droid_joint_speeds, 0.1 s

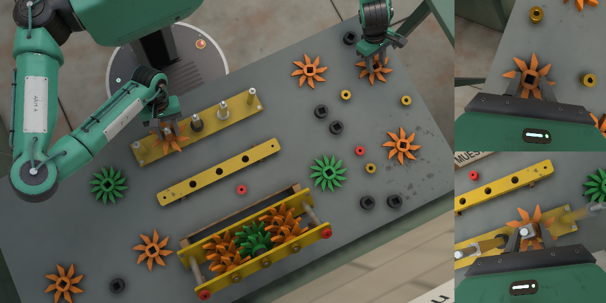R joints 98 24 -113 141 55 -91 -50, 400 -88 87, 50 -8 -86, -16 -99 -1, 40. L joints 86 100 -107 112 65 -44 -146, 464 607 28, 49 10 -87, 18 -98 -1, 40. Torso joints 628. Base. Camera 712 -60 1367, -14 8 -99, 43 90 1

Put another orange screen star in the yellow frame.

[-0.22, -0.05, -0.22, -0.11, -0.34, 0.05, 0.07, 0.72, 0.00, 0.00, 0.00, 0.00, 0.00, 0.00, 0.00, 0.99, 0.000, 0.000, 0.000, 0.00]
